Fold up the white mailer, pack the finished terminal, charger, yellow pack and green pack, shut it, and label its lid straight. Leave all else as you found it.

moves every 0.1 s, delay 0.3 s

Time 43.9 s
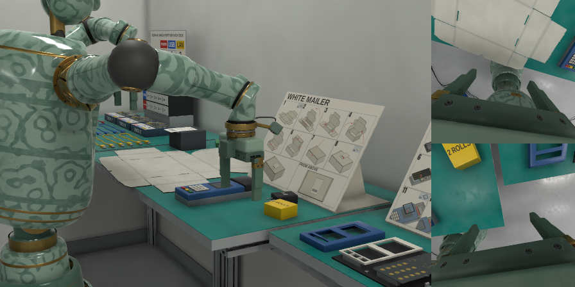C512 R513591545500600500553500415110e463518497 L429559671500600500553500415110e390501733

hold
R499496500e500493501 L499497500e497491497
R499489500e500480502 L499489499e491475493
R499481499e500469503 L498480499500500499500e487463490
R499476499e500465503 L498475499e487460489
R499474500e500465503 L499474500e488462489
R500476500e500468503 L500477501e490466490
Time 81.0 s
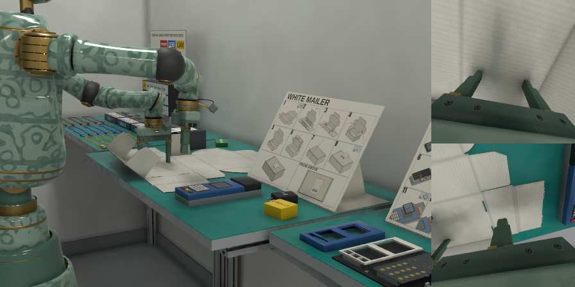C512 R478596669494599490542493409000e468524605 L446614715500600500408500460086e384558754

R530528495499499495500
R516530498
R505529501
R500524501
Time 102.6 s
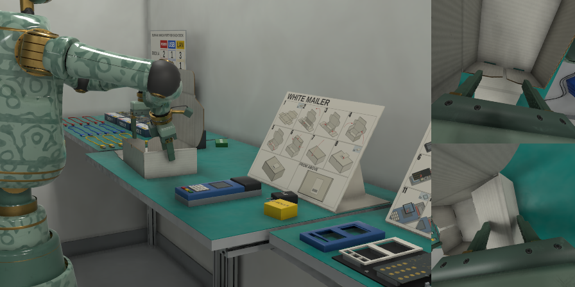C512 R462600680512592537537530412058e466531591 L438595737500600500408500460086e373547771

R504520492489500495500
R504520492
R503517493498500499500
R502510495499500500500
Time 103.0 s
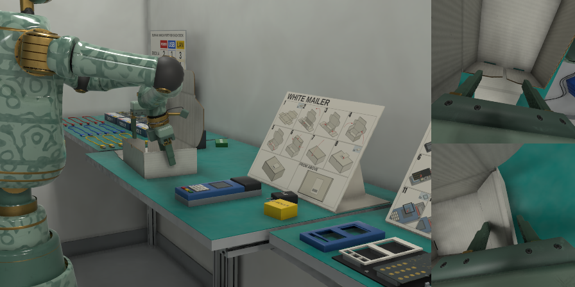C512 R463606679522596515539506408058e467530604 L438595737500600500408500460086e373547771

hold
hold
hold
R501501499499500500460
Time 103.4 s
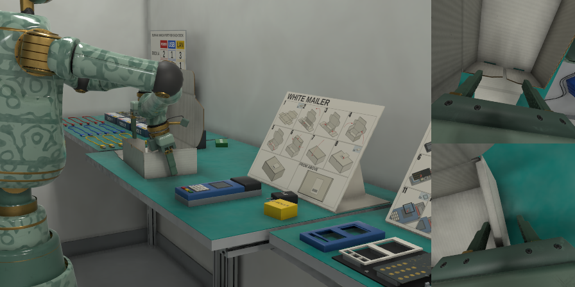C512 R464612676524597510539500408058e466533605 L438595737500600500408500460086e373547771

R501501499499500500460
R502501498499500499460
R502501498499500500490
R501502500499500500490
R500502502499500499483
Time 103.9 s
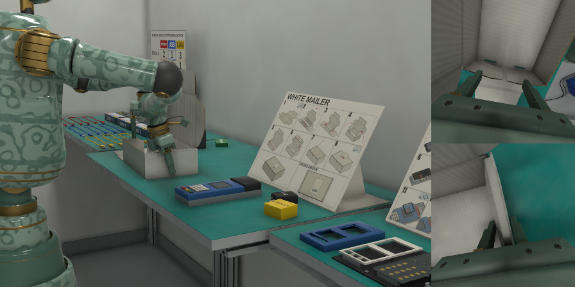C512 R464612677523597510539500408027e466533606 L437595737501600500408501460086e372547771

hold
hold
R500500501 L500501501500500500500
hold
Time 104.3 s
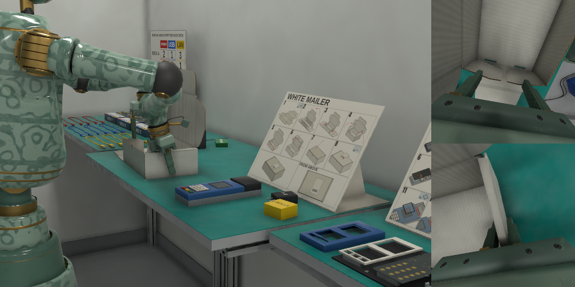C512 R464613675524597510539500408017e466533605 L438595737501600500408501460086e372547771

hold
L499502499
hold
hold
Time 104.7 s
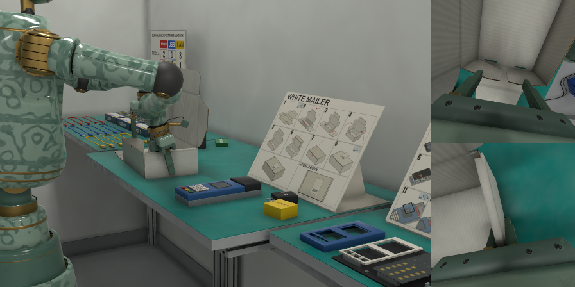C512 R464613675524597509539499408009e467533605 L438594738501600501408501460087e372547771

R500500502500500500508
R500502502
R500505502
R500507502
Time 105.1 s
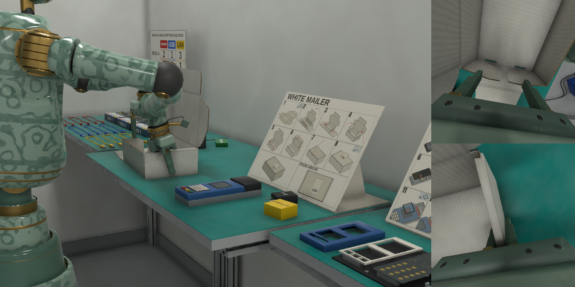C512 R464613675524597510539499408009e466533605 L438594738501600501408501460087e372547771

R499509502
R499510502501501501506
R499510502
R500511502
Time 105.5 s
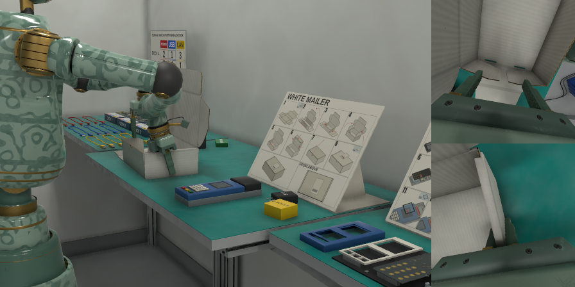C512 R464613675524597509539499408010e466533605 L438594738501600501408501460087e372547771

R500511502501500500500
R500511502
R500512502
hold
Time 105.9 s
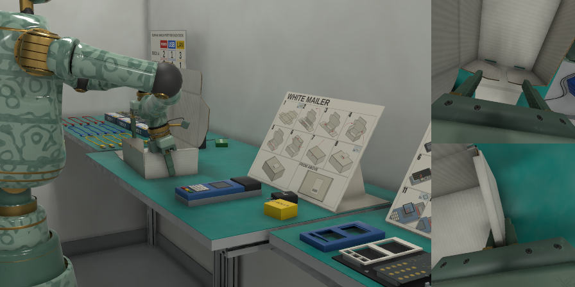C512 R464614675524597509539499408010e466533605 L438594738501600501408501460086e373547771

hold
hold
hold
hold
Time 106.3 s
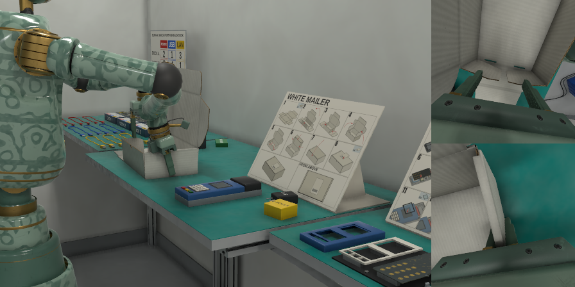C512 R464614675524597509539499408009e466534605 L438594738501600501408501460086e373547771

L500505499
L500508498
L499511496499500501500
L499514496
L499514497499499501500
hold
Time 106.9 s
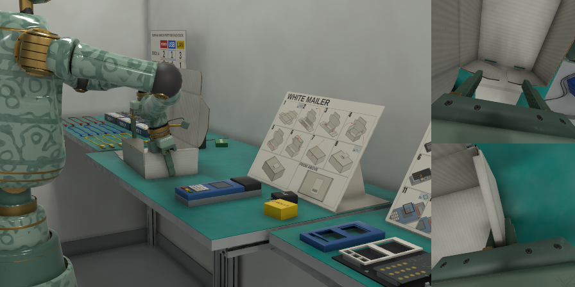C512 R464614675524597509539499408009e466534605 L438594737501600501408501461086e373547771

L498514498
hold
L498512498499500501460
L500499496499500501460
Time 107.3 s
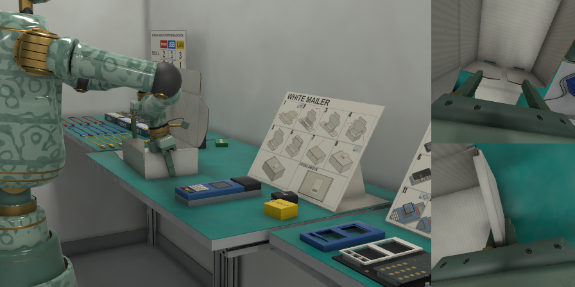C512 R464614675524597509539499408009e466534605 L438594737500600501408501460085e373547770

L501484496499498500460
L496485509501487500460
L490498525502476500472
L488507532502470499500
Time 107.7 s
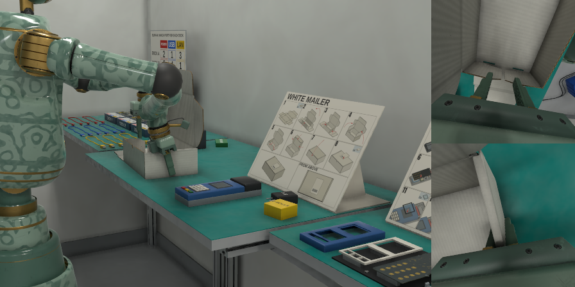C512 R464614675524597509539499408009e466534605 L438593736500600500408500460031e374547770

L487508532503469499500
L487508532503470499500
L487508533503470499500
L487509533503469499500
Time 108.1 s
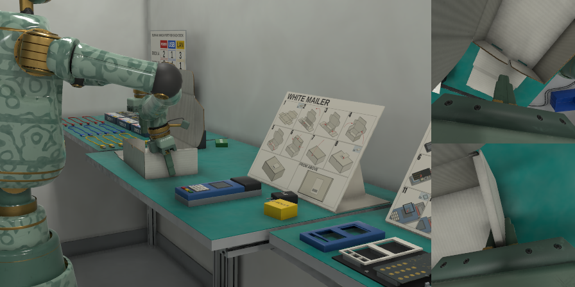C512 R464614675524597509539499408009e466534605 L433592746500600503429502430000e368543775

L486508532503469499500e481500507
L486508531503470499500
L487508532504470499500
L487509532504470499500
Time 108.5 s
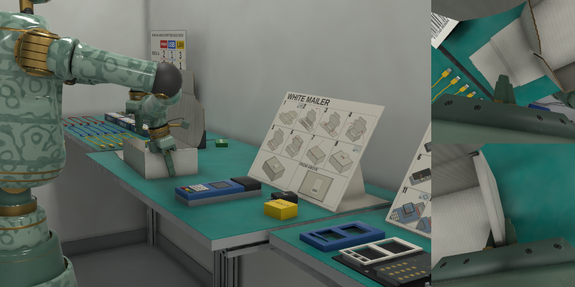C512 R464614675524597509539499408009e466534605 L426596761499600508474507404000e357541780

L487511531503471499500
L488518526502476499500
L492525519502481499500
L496527510502490500500
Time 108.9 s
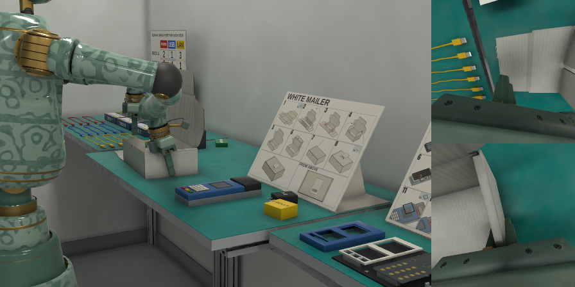C512 R464614675524597509539499408009e466534605 L421599773497599512514512402000e352540782

L499526503
L500522500500500500500
L501517500
L502509500
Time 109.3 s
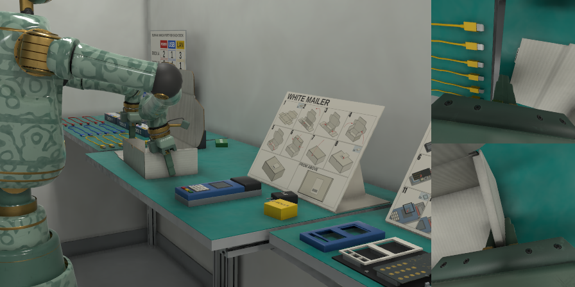C512 R464614675524597509539499408009e466534605 L417611780494599513536514408000e349544781

hold
L501503501
hold
hold
